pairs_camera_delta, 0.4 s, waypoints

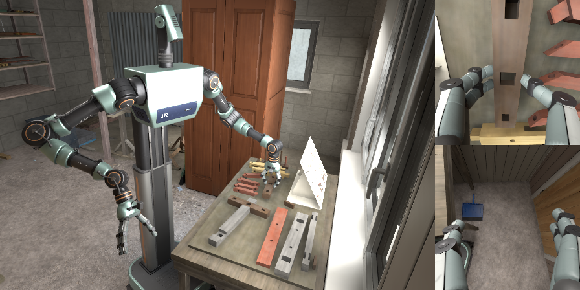R -277 339 993, 37 93 -9, -51 12 -85, 126, tips 0 -75 146, 12 74 147, -12 74 147. L 310 224 1644, -3 91 40, -93 -17 32, 36, tips 0 27 145, 12 -26 147, -12 -26 147. Base. Camera 915, 3 -92 -40

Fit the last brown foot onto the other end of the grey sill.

R: position x=+0 y=+0 z=+0 index index_x=+0 index_y=+0 index_z=+0 middle middle_x=+0 middle_y=+0 middle_z=+0 | L: position x=-5 y=-30 z=-23 rotation rx=-0.1 ry=+3.4 rz=+1.3 grip=-15 thumb thumb_x=+0 thumb_y=-32 thumb_z=-14 index index_x=+0 index_y=+26 index_z=-9 middle middle_x=+0 middle_y=+25 middle_z=-9 | base forward=+0 left=+0 turn_left=+0.0
